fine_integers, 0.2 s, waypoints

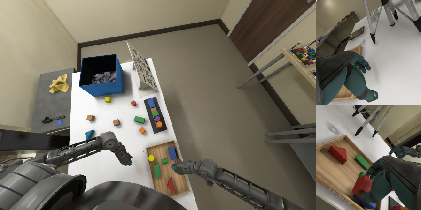R 148 -151 118, 17 10 -98, -55 83 -1, 38, tips 14 18 124, 24 71 126, 7 72 125, -10 42 56. L 87 201 112, 0 -1 -100, 63 78 -1, 60, tips 15 -9 124, 24 -84 126, 6 -84 125, -10 -40 66. Base. Head 17 69. Camera 214 17 903, 35 11 -93, 30 -95 0
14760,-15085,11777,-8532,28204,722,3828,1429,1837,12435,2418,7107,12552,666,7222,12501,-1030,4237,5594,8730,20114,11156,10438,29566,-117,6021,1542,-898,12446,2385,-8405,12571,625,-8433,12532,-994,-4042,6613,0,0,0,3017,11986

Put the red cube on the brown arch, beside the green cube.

19472,-12677,12580,-8521,28113,710,2275,1729,4737,11635,2218,5607,12152,566,6022,12101,-1029,4293,5627,8730,20114,11128,10435,29570,-128,6067,1548,-907,12448,2387,-8386,12570,622,-8443,12530,-992,-4043,6623,3,-1,0,3024,11984
